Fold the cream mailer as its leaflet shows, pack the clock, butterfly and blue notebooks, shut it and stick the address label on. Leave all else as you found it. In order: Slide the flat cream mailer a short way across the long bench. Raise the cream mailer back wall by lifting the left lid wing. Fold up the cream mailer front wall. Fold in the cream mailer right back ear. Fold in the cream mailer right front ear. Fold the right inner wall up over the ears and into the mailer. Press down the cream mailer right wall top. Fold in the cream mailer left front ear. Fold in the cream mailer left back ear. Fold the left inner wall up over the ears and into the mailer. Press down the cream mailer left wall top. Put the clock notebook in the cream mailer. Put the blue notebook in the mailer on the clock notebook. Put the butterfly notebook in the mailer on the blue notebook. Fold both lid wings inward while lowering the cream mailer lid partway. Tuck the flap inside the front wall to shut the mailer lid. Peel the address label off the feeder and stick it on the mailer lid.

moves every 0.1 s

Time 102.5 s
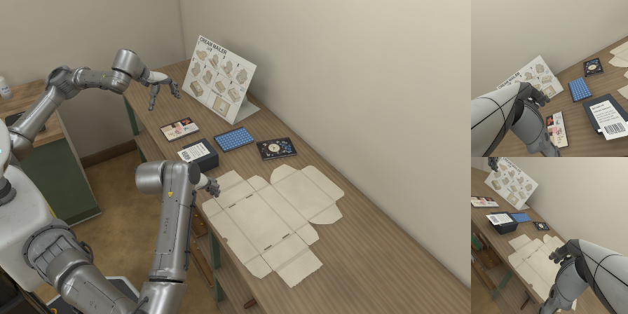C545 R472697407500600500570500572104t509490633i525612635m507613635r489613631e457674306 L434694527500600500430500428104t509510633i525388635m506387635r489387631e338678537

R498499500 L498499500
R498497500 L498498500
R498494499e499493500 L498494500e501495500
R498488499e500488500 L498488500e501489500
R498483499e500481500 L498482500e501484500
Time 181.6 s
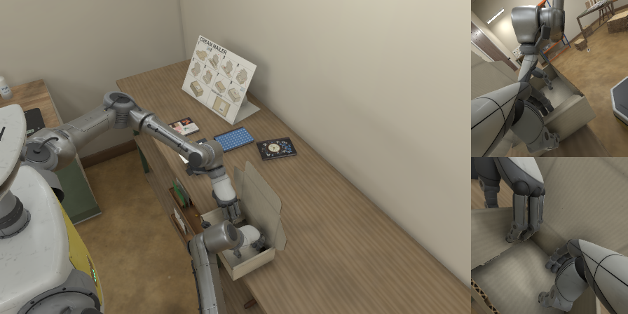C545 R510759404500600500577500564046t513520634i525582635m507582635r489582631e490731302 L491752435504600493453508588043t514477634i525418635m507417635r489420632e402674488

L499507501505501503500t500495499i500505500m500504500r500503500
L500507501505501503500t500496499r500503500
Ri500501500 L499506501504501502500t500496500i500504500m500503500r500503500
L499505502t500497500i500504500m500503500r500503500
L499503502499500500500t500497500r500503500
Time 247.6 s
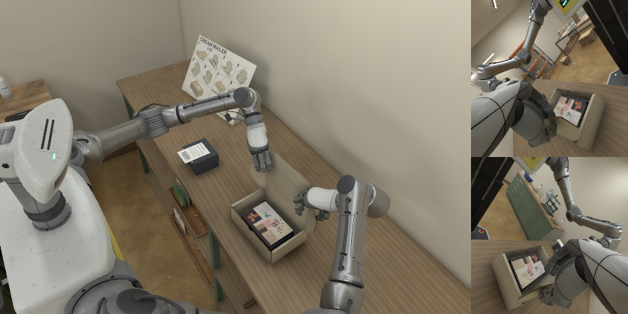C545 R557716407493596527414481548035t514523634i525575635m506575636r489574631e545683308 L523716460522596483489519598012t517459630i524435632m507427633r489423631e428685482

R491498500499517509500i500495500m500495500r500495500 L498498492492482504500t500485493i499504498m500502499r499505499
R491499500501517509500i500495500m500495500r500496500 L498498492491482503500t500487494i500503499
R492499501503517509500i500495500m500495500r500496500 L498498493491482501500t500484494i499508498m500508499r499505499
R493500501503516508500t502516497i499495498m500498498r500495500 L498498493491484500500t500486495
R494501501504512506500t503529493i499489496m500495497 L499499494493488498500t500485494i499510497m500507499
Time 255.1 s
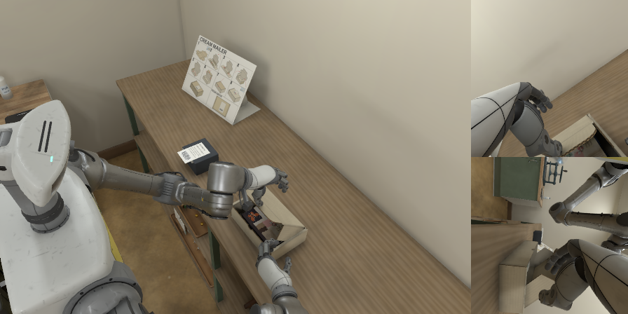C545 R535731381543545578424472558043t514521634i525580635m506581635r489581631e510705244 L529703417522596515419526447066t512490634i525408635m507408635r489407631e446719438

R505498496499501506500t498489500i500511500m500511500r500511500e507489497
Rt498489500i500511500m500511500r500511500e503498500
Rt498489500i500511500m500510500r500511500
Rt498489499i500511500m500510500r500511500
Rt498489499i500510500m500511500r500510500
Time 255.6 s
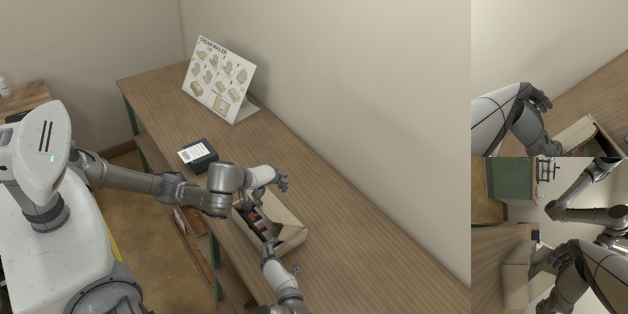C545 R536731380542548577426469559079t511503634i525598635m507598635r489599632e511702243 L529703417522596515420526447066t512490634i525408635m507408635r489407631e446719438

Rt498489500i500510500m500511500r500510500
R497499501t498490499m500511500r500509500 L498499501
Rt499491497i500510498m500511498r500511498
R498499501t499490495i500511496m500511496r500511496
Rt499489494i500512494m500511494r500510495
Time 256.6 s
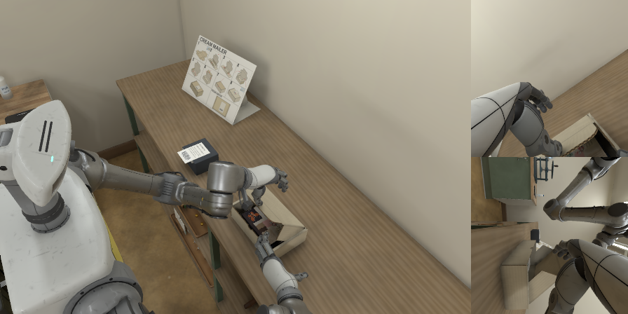C545 R536731380540551576429465561104t507472625i525629624m507630624r489630620e512703244 L529703417522596515420526447066t512490634i525408635m507408635r489407631e446719438

R511499506498506528500
R512500506498506530500
R511500506498506530500
R511500506498507530500
R512500506497507530500
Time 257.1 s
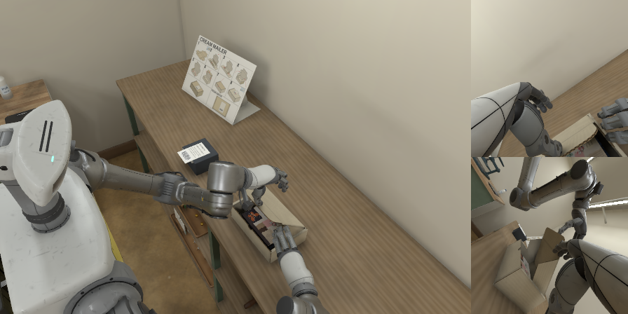C545 R542732383516568571464437569104t507472625i525630624m507630623r489630620e516704249 L529703417522596515419526447066t512490634i525408635m507408635r489407631e446719438

R512501506497507530500e511497512
R512501506498507529500e511497512
R512502506498507529500e509498511
R511502505498506530500e509499512
R512502505498506530500e509499512
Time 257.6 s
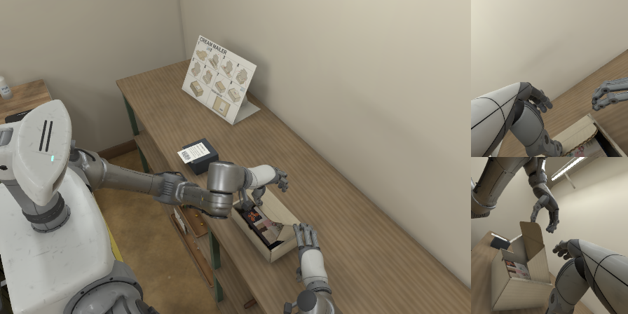C545 R548734386485571569510432573104t507472625i525630624m507630623r489630620e521702254 L529703417522596515420526447066t512490634i525408635m507408635r489407631e446719438

R511503505497507529500e508499512
R511503506497507529500e508499512 L498499500
R511503505497507530500e508499512
R512503505498507530500e509498512
R511504505498507529500
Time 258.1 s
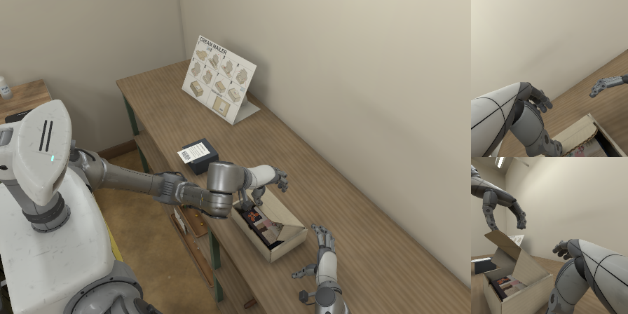C545 R553736388457557570552453571104t507472625i525630624m507630623r489630620e525701259 L529703417522596515420526447066t512490634i525408635m507408635r489407631e446719438

R511504505498506529500
R510504505497506529500
R510504505497507529500
R507505506497507528500
R503506507498506527500
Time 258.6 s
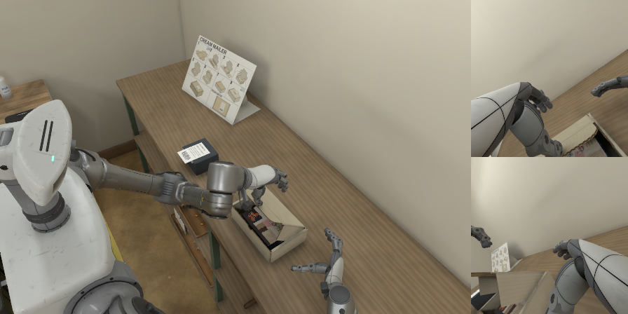C545 R559737391441531574576491564104t507472625i525630624m507630623r489630620e528699265 L529703417522596515420526447066t512490634i525408635m507408635r489407631e446719438

R497508509498505523500
R490510510498505520500
R486511511498505518500
R484510512499504517500
R489506508499502511500
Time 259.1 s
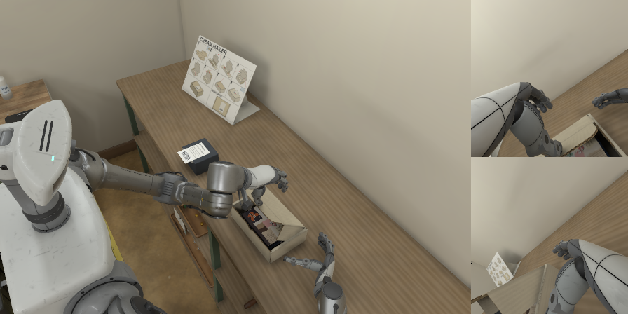C545 R554742397439510579579523558104t507472625i525630624m507630623r489630620e530700269 L529703417522596515420526447066t512490634i525408635m507408635r489407631e446719438

hold
R498499500
hold
R498499502
R492499512
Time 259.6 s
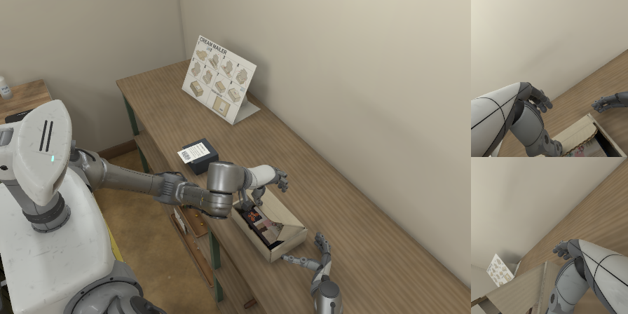C545 R553743398440508579578526557104t507472625i525630624m507630623r489630620e530700269 L529703417522596515419526447066t512490634i525408635m507408635r489407631e446719438

R484499524 L500500501
R480498530 L500500502
R481499529t500502501i500498502m500499501r500499501 L500499502
R487498520499500501500t500502501i500498501m499500500r500498502 L500499501
R495497509498500503500t500508504i500495502m500498501r500496503 L499501499
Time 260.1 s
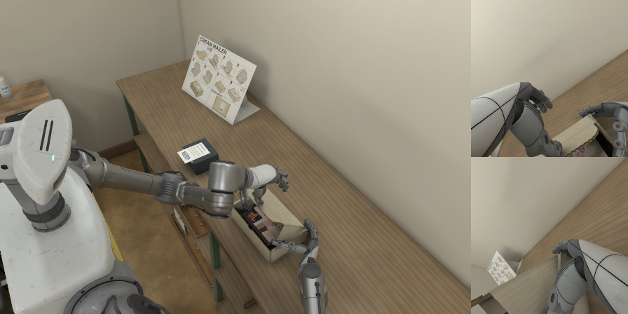C545 R546743411439508579578527557104t507474626i525628625m506630624r489629621e534699278 L529704418522596515420526447067t512490634i525408635m507408635r489407631e446719438

R500496501497501504500t500502500i500497502m500498502r500498501 L493511495
R502497499497501503500t500502500i500499500m500499500r500498502 L485523490
R501496500498500502500t499513505i499493503m500496501r500498501 L485533491
Rt499528508i499485505m500492502r500496502 L491539495t499505500e475518500
Rt499529508i499486505m500492503r499494502 L500541502t499508500e478513503
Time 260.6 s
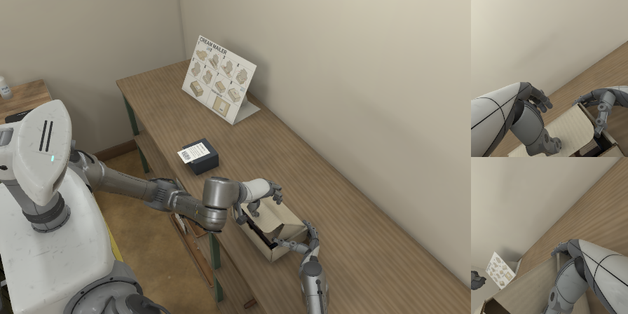C545 R547742410439507579577530556104t508485630i525619629m506624626r490629622e536696279 L525717414522597515419526447063t512487634i525408635m507408635r489407631e438726437

R500498501499498502500t499524506r499494502 L507539507t499509500e482509504
R502499499500494502500t498516502i500491504m500494503 L511529509e489505504
R504499497501490503500t498506500i500495503m500496503r500498501 L510520509e494502503
R505499495502487504500t498499499i500499502m500498502r500499500 L506513506t501492500i499504500e497501502
R504500495503487504500t497494498i499501500m500500501 L502510504t502478500i499510500m500506500e498500501
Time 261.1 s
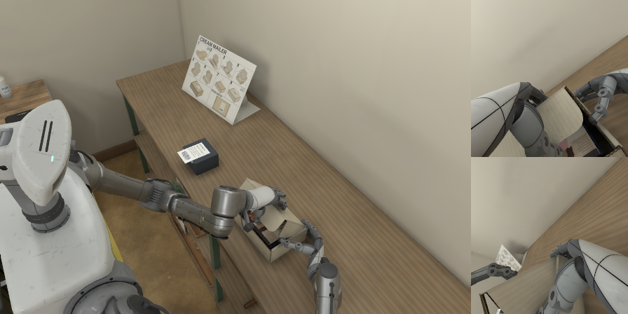C545 R549742409428503569566531568104t509494632i525616632m506622629r489626623e533702281 L530728418522596515420527447075t511496633i525405635m507405635r489407631e433728438

R502499496502491503500t498494497i499500500m500499501r501500500 L500514502499500501500t503466497i499518499m500510499r500503500e496502500
Rt498488496i500506498m500500501r500497503 L499522501498500503500t503464496i499520499m500512499r500505500e493504498
Rt498486495i500509495m500503498r500498502 L496526499497500504500t501474497i499518499m499511499e492506497
Ri500509495 L493525497496500506500t500483498i499515500m499509500r500503500
Ri500504497 Lt499492500i499512501m500507501
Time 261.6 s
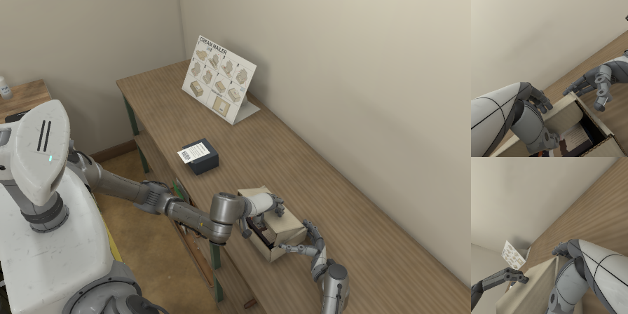C545 R549742408424500565562532572104t507478626i525626626m507626627r489627623e532704284 L529736417522597514419526447048t514477633i524413635m506411634r489409631e429731438

Ri501500500 Lt498501500i500505500m500504501r500501500
Ri500499501 Lt498502500i500502500m500503501
Rm500499501r499498501 L498499500500500500500t499500499i501501500
Lt499497499r500501500
L499500501500500500500t499496500
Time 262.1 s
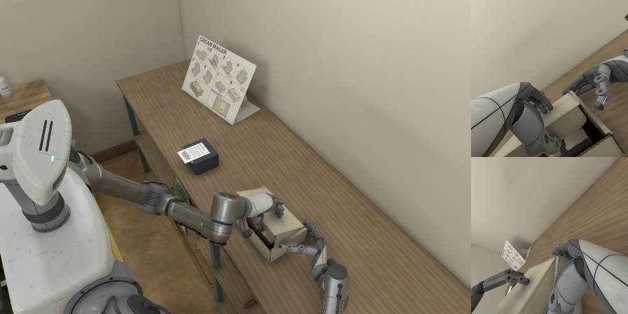C545 R549742408424500565562532572104t507477626i525626627m507625628r489626624e532704284 L529736417521597514419526447056t513484634i525414635m506412635r489410631e429731437

L499500501t499496500m500502500r500501500
Rr499499500 Lt499495500i500501500
L498501501t499497500
R499500501r498498501 L497504501498500502500t499499500i500500501
R499500502 L496507501498500504500t499500500
Rr499498501 L494508500498500504500m500501500
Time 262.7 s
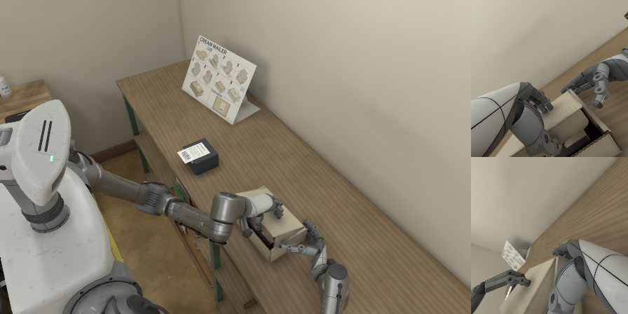C545 R549742408424500565562532572104t507477626i525626627m507625628r488626624e532704284 L528737417519597513419523446061t512488634i525413636m507411635r489411631e429731437

L494508499498500503500
L495506499t501497500i500501499
Lt500497500
Rr500499500 L498503501
hold
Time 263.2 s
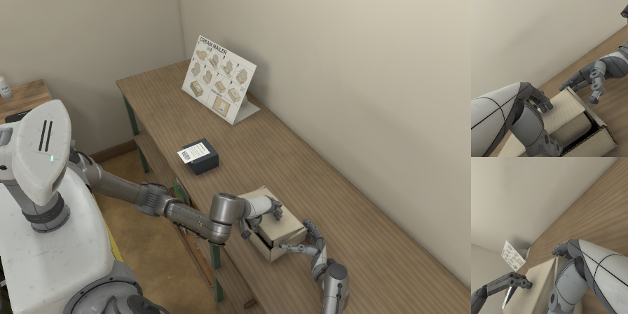C545 R549742408424500565562532572104t507477626i525626627m507625628r488625624e532704284 L527738416518598512419522446065t512491634i525411635m507408635r489411631e428732437

hold
hold
Rr500499500e494509502
Rr500499500e488518501
Rr501500500e485522502
Re483523503
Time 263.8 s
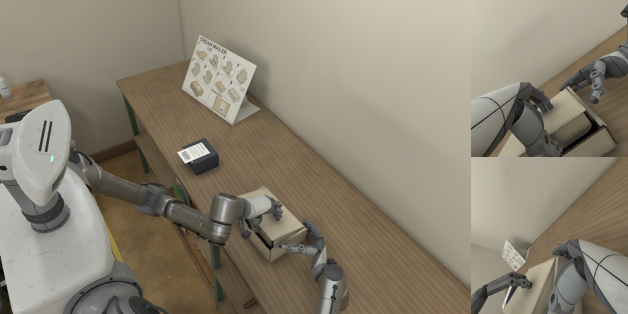C545 R549742408424501565562532572104t507477626i525626627m507625628r489626623e529710284 L527738416518598512419522446065t512491634i525411635m507408635r489411631e428732437

Rr500500501e487517504
hold
hold
hold
L494501498498502504500t501496499i500501500
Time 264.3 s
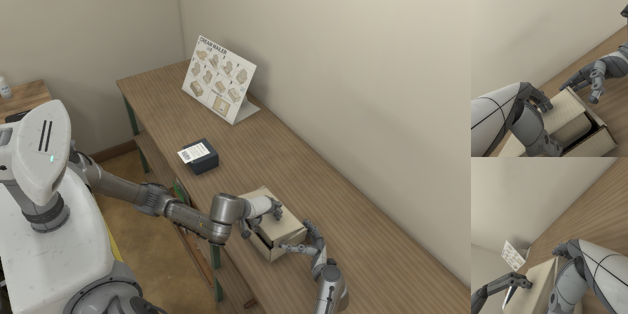C545 R549742408424500565562532572104t507477626i525626627m507625628r489626624e525714284 L527738416518598512418521446066t512491634i525411635m507408635r489411631e428732437

L491501494496504507500t500498500i500499501m499502501r500498500e505494507
L486503491495503508500t500501500i500496500m499500500r500494500e504496505
Rr500500499 L483505489496500507500t500503500i499495500m500499500r500493500e500501498
L481508488497499505500e494506493
R501496497t500502501i500497502m500498501r500498502 L482510488i500498500e491507494
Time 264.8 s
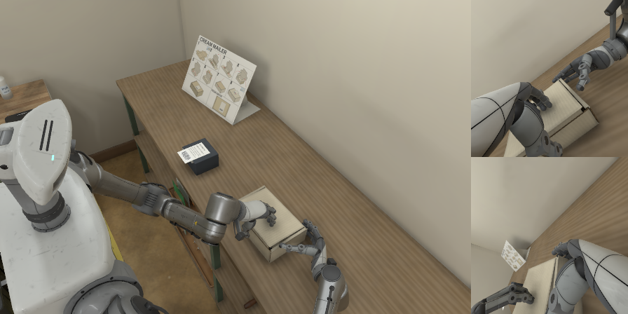C545 R549742408424500565562532572104t507477626i525626627m506625628r489626623e525714284 L520741411508599506416510447074t511493634i525404635m506402635r489404631e427732437

R512485487t501505502i500493504m500495503r500494504 L487512492m500503500
R524473477500500499500t501509505i500490506m500492506r500491506 L494513497
R524470476499499495500t501510506i500489506m500490506r500500499 L498509500m500504500
R516475484497498490500t501507504i500489504m500489504r500503498 L498505500t500498500i500502500m500503500r500502500
R504482497495497483500t500500499i500489502m500489502 L498492501t501494500i500506500m500506501r500505500
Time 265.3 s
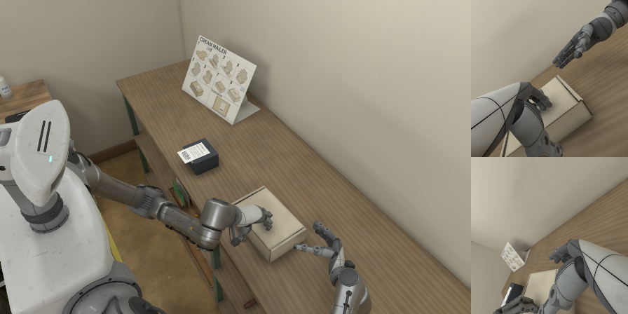C545 R558731399424510564564528572104t509488632i525610635m506611635r489623626e529706278 L517743409509599506416511447074t512493634i525404635m506402635r489405631e424734436

R495488507494496477500t500499499i500490501m500489501 L497476501t501491500i500510500m500510501r500509500
R489490512493496474500t500502501i500491500m500489500 L491463504500500500500t502489500i500511500m500510500r500510500
R486490512492496474500t501506502i500490500m500489500 L483461507501500498500t502489500i500511500m500510500r500511500e507492509
R485490511492496474500t501510502i500490500m500490500 L472475519502500496500t502490500i500510500m500511500r500511500e486497520
R486491511493496474500t502510501i500490500m500490500 L465490532504500495500t501491500i500511500m500511500r500511500
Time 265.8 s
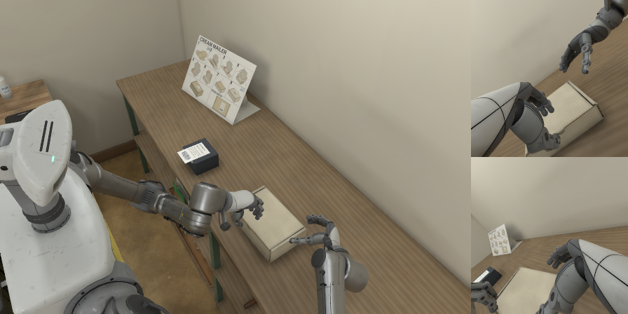C545 R554728404434552554566508574082t510495634i525593636m506594635r489623625e537691276 L510729415512599508416515448040t514477634i525422635m506419635r489422631e425732440

R486492512493496474500t502510500i500490500m500489500 L461498540504500494500t501492500i500505500m500511500r500505500
R485492513493495474500t502510500i500489500m500489500 L461499540504500493500t500498500i500505500m500505500r500504500
R485492512493495474500t502510500i500489500m500489500 L461500539505500493500t500498500m500504500e440497529
R485493511493496474500t502510500i500489500m500489500 L461500539505500493500m500501500r500502500e436493528
R486493512494496474500t502510500i500495500m500495500 L461500539505500493500t501489498i499506499m500504499e432490524
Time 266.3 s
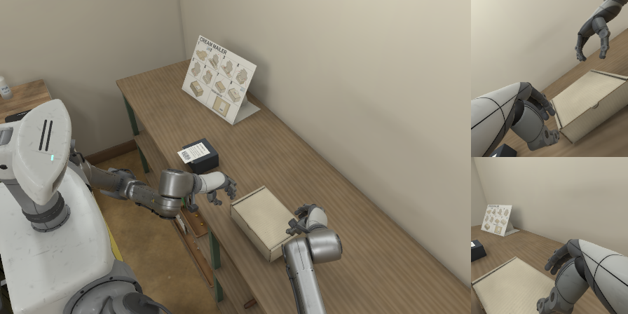C545 R548726409462583540559489580049t512511634i525576636m506576636r489623625e540688280 L491729436525596515419529450027t515471634i525429635m506428635r489427631e396732454

R487494511494496476500t502511501i500495500m500495500 L461500538505500493500t500499500i499500500m500501500e429486519
R491495508496497485500t502510501i500496500m500496500 L461500539505500493500t500496499i500503499m500502499e427481515
R496498503499499494500t502509500 L461501539504500493500t499504501i501497500m500499500e425476511
R499500500500500499500t502509500 L462501538504500492500e426472506
Rt500501499i500497499m500498499 L462500538505500492500i500497501e428468500
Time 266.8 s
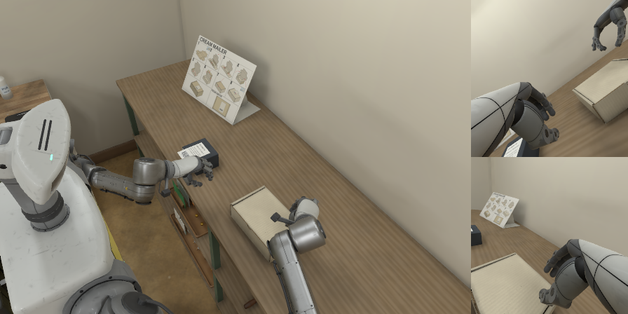C545 R546725412477591535554482582030t514526634i525572636m506572635r489623625e540690284 L472729457537590522423543453025t515470634i525429635m506429635r489428631e357721462

Rt500511498i499492498m500496499r500498501 L462500538505500493500e432466494
Rt500499500i500501500m500501500r500497502 L462501538505500493500e437467487
Rt500501501m500502501r500494504 L462501539505500492500e443471480
Rt500499501r500492505 L462501539505499492500e450479473
Rr500490504 L462501539505499492500
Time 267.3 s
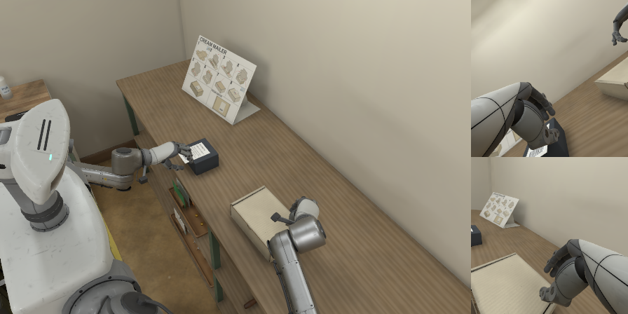C545 R546725412477591535554482582028t515528634i525572635m506572636r489616630e540690285 L453728478548583529429556457026t515470634i525428636m506429635r489428631e325704455

Rt500509498i500494499m500497499r500489502 L462501539505499492500
Rt500499500i501500500m500500499r500499500 L461502539505499492500
Rt500502500i500499500m500499500r500499500 L463502537504499493500
Rt499497501i500503501m500501501r500468501 L476501524503499495500
Rm500501500r500464501
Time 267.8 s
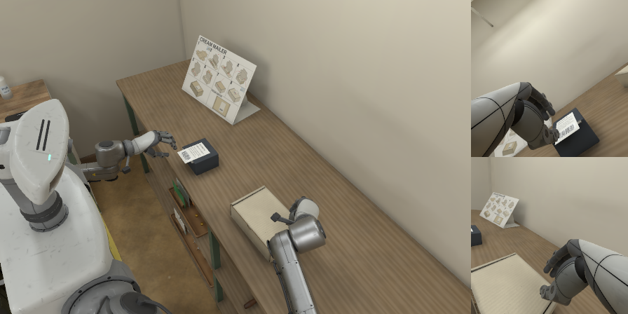C545 R546725412477591535554482582024t515530634i525571636m506571636r489591633e540690285 L438728495557575534436567462026t515470634i525428636m506429635r489428631e312706436

Ri500501500r500474499 L499500501
Rr500489498
hold
hold
R499499497 L499499498
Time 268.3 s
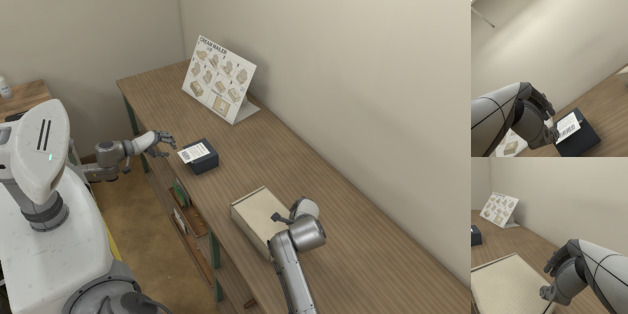C545 R546725412477591535554482582026t515530634i525571635m506572635r489572631e540690285 L437728495557574535436567461026t515470634i525428636m506429635r489428631e313707435

R500499497
L500499498
hold
hold
hold
Le499494507
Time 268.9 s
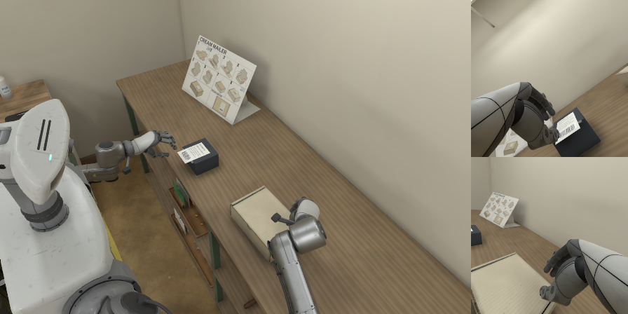C545 R546725412477591535554482582026t515530634i525571635m506572635r489572631e540690284 L438728494557574535436567461026t515470634i525428636m506429635r489428631e313707435

Le497487513
Le496482517
Le497480518
Le497478520
Le498475522
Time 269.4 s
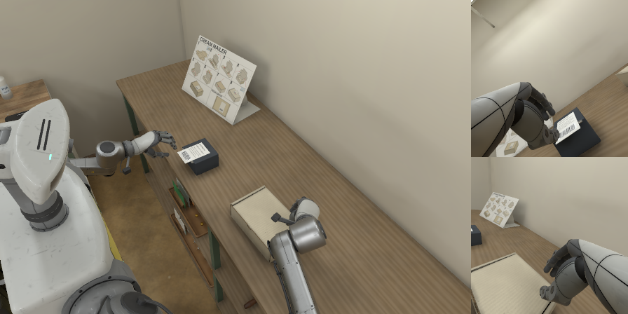C545 R546725412477591535554482582026t515530634i525571635m506572635r489572631e540690284 L438728495557574535437567461026t515470634i525428636m506429635r489428631e311698442

Le499470526
Le501463530
Le505456535
Le509454536
hold
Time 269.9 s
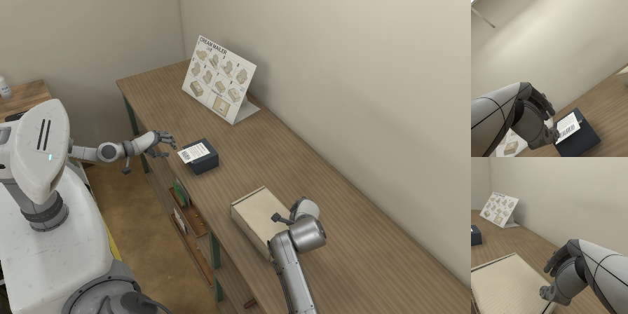C545 R546725412477591535554482582026t515530634i525571635m506572635r489572631e540690284 L438728494557574535437567461026t515470634i525428636m506429635r489428631e312679457

hold
hold
hold
hold
L505522503502500496500e507531493
